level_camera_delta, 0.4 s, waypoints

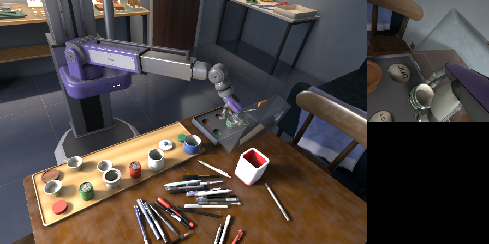R 289 618 779, 0 100 0, 90 0 -44, 57, tips 14 11 122, 24 83 123, 6 82 123, -8 30 70, -18 31 62. Base. Camera 682, 7 64 76, 99 -10 0

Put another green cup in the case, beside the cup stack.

R485473492500505500499t501501500i500500500m501501500r500501507l500501506 B500500500
